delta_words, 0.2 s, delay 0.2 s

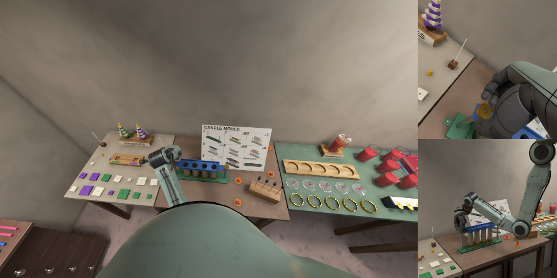R -209 754 444, 0 100 0, 10 0 100, 39, tips 19 27 149, 31 85 150, 8 85 150, -13 49 79. Base. Camera 923, 0 78 63, 100 0 0

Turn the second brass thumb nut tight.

R left 1 down 2 near 3 ccw 8 close 6t500504501i500496500m501497500r500500501 B500500500
